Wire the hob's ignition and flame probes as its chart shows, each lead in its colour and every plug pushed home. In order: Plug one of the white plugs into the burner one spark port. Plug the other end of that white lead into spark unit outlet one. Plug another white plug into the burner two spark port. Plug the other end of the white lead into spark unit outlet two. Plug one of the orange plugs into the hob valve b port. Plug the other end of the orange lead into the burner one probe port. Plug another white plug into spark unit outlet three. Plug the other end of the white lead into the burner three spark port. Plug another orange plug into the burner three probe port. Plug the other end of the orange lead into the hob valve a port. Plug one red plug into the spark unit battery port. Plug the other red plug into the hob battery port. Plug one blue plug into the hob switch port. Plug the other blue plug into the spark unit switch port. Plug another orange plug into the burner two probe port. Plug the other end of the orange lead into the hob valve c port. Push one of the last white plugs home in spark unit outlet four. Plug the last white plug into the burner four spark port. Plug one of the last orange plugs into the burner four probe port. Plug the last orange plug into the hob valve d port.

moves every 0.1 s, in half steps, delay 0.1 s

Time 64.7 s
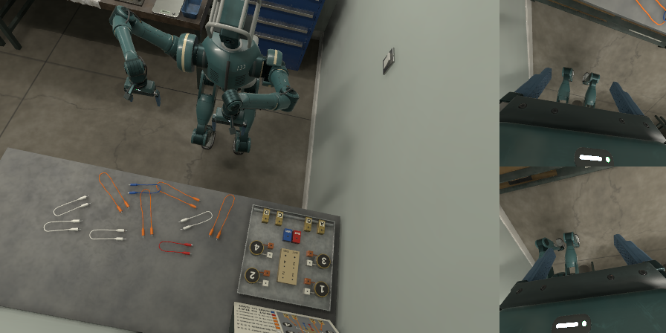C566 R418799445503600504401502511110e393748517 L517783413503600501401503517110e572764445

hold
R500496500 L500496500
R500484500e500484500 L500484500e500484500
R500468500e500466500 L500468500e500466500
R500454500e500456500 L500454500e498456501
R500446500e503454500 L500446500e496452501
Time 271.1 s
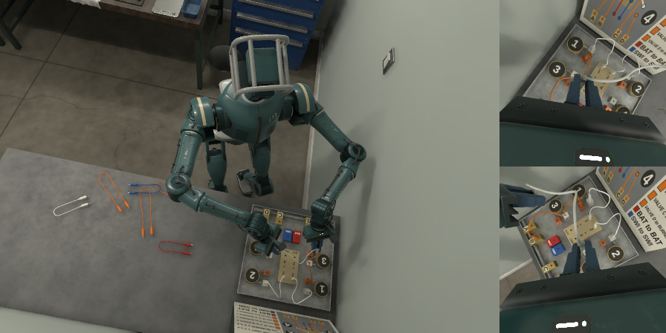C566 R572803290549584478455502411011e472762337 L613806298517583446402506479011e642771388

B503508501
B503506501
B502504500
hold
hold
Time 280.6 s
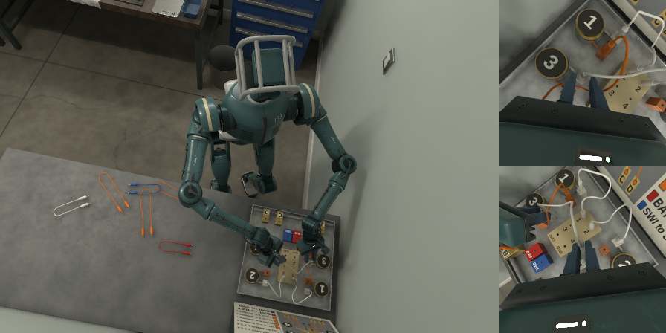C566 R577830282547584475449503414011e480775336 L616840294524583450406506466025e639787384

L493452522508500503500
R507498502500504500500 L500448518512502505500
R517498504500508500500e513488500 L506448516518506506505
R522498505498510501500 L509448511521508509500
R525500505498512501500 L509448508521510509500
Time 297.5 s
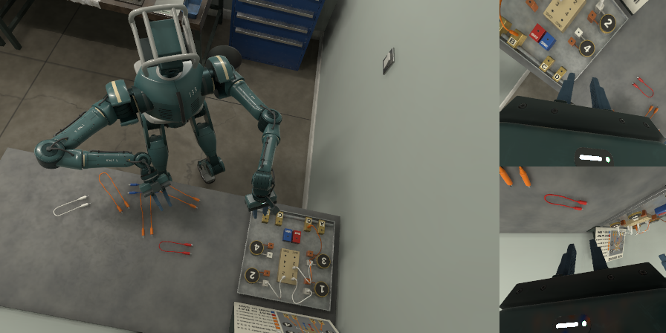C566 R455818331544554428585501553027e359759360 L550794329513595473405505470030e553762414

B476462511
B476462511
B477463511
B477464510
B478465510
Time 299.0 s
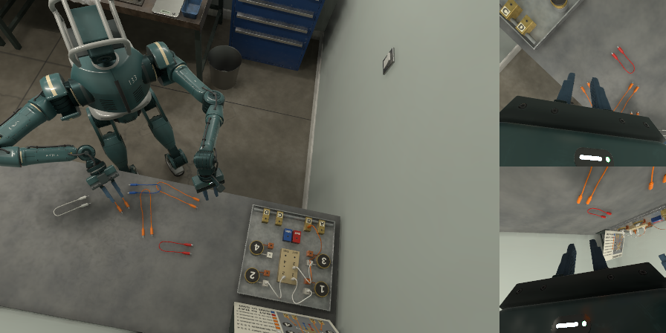C566 R407817337551554433579501561027e308759356 L502794345516595474408505461030e494762431

B491486504
B493489504
B494491503
B495493502
B497495501
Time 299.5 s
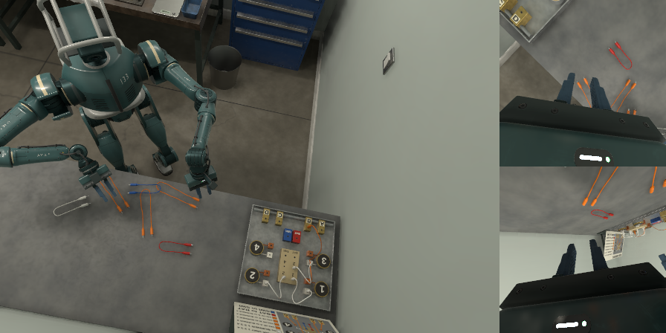C566 R401818338552554434578501562027e301759355 L496794347517595474409505460030e486762432

hold
hold
hold
hold
hold
R500512500
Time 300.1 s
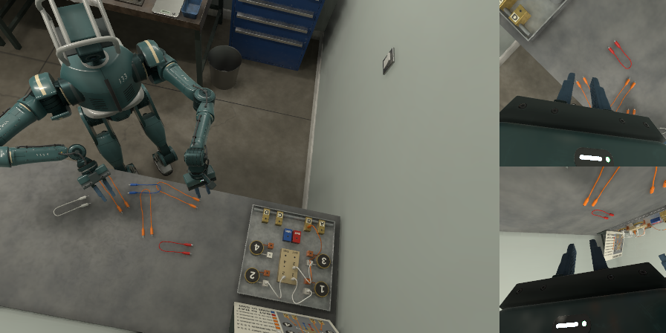C566 R400817338552554434578501562027e300759355 L495794347517595474409505459030e485762433

R498524501
R498538501
R496550501
R496564501
R494572502e503554495
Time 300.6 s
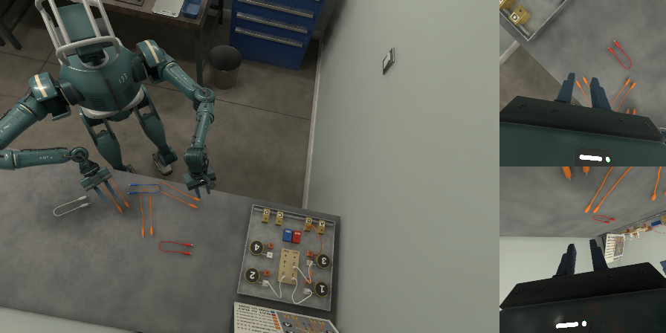C566 R400826338552554434578501562027e301763354 L495794347517595474409505459030e485762433

R496576501
R496576498
R500574500
R500576503
R500568503
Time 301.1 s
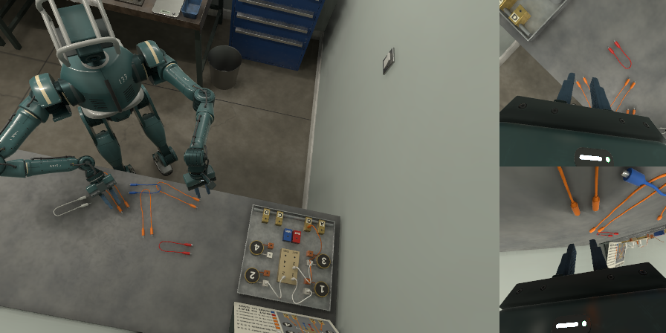C566 R399846338552554434578501562027e305776352 L495794347517595474409505460030e485763432

R500554500
R500542500
R500530500
R500514500
hold
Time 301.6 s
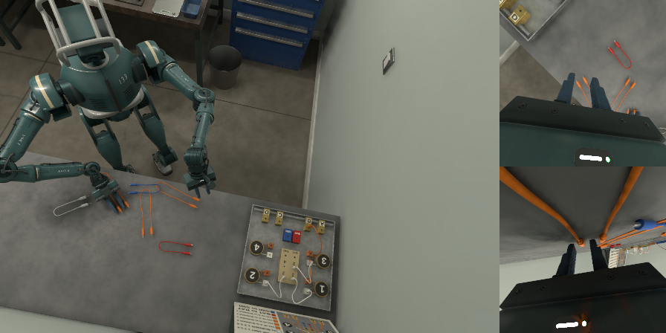C566 R399860338552554434578501562027e309784351 L495794347517595474409505460030e485763432

R500500500
hold
R500500500499500498473
hold
hold
hold
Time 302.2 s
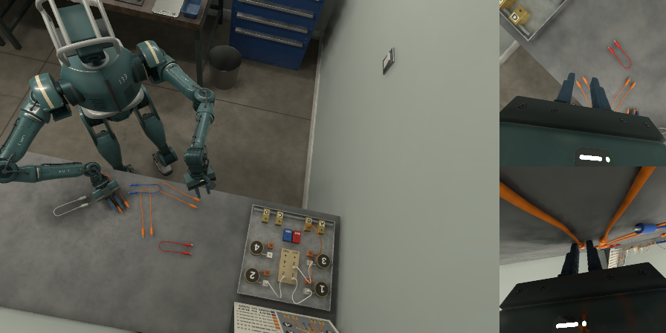C566 R399861338552553434578501562012e309785351 L495794347517595474409505459030e485763432

hold
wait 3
R500490500
R500478500501500502500
R500466500
R500454500
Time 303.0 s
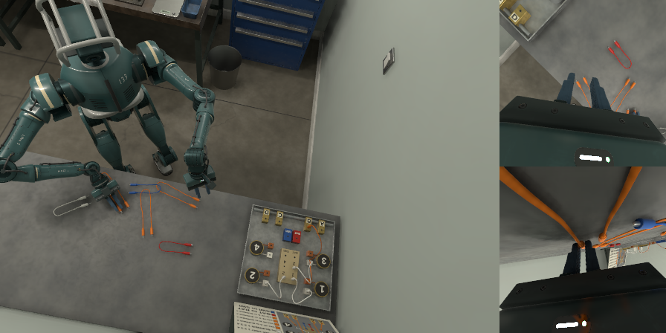C566 R399859338552554434578501562011e308783351 L495794347517595474409505460030e485763432

R499442498502500499500
R499436498
R500432497499502498500
R502430496
R503430495496502498500
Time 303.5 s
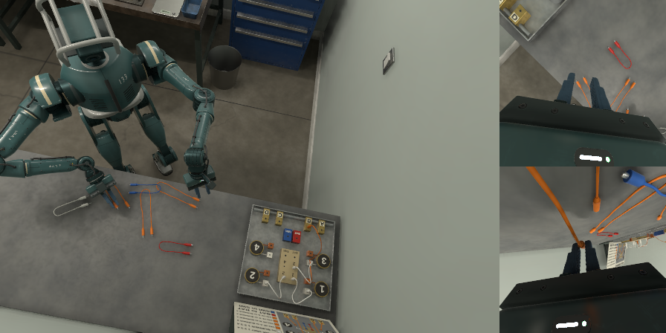C566 R399843338552554434579500562011e302775353 L495794347517595474409505460030e485763432

R502430493495504497500
R502428493493506495500
R503428492492506494500e497470503
R502430490492506494500
R502430490492508494500
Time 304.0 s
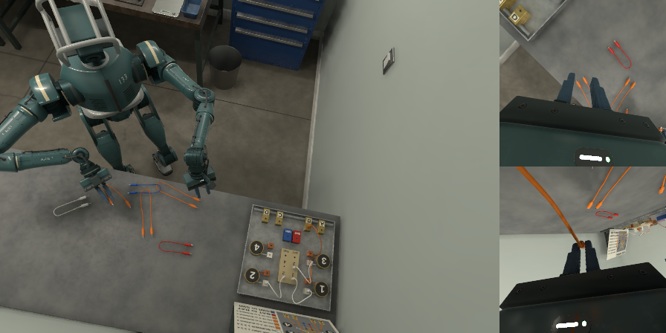C566 R399823336551548429581500559011e300768354 L495794347517595474409505460030e485763432

R504428489492508494500
R505430488492508494500
R505430488490508495500
R505428488489506494500
R504428489489506494500
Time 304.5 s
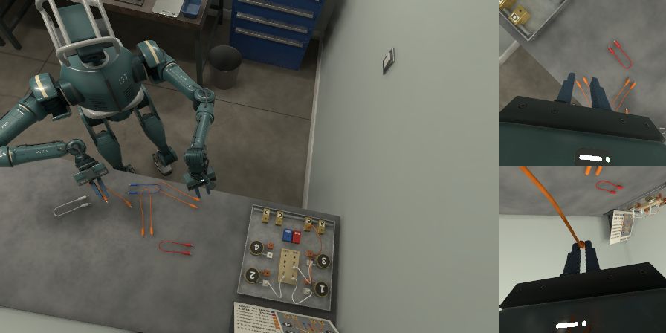C566 R400803332548540422585500553011e300761354 L495794347517595474409505460030e485763432

R502430487490508495500e507470502
R504428489490506495500
R505428490492506494500
R502428490492506494500
R502428490490504495500
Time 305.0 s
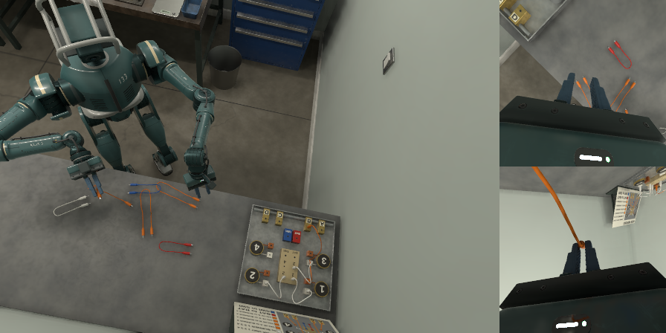C566 R401782329545530416588500548011e301754355 L495794347517595474409505459030e485763433

R502428490490504495500
R502428490490506495500e507468505
R505428490490506495500
R505428490490506495500
R503430492490504495500
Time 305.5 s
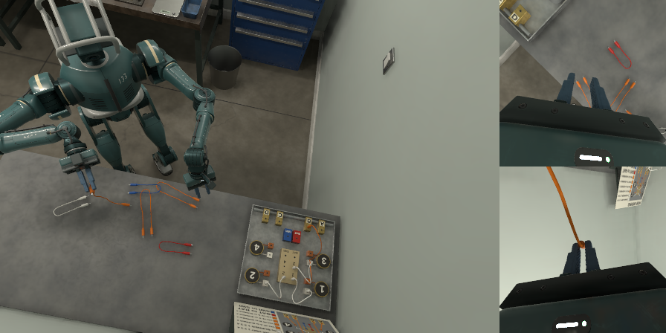C566 R402762326542520412590499543010e303746357 L495794347517595474409505460030e485762433

R503428492490504495500
R505428490489504496500
R508428491489504496500
R505428490489506494500
R505430490489506494500e511472509
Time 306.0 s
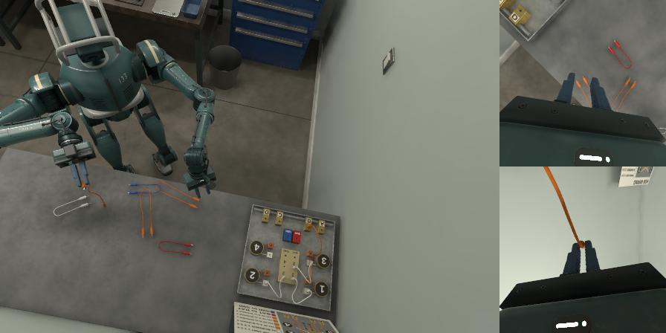C566 R403741323539510409592500539011e306740358 L495794347517595474409505459030e485762433

R505436490489504496500
R505448493492502497500
R500462494495502497500
R500472497496502498500
R502486499
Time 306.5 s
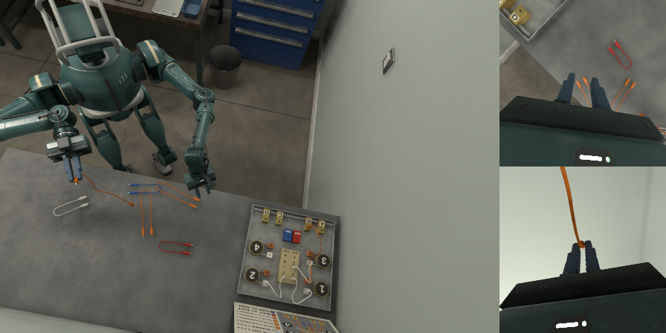C566 R404725321536501407593499536011e308735360 L495794347517595474409505459030e485762433

hold
R500500500
hold
hold
hold
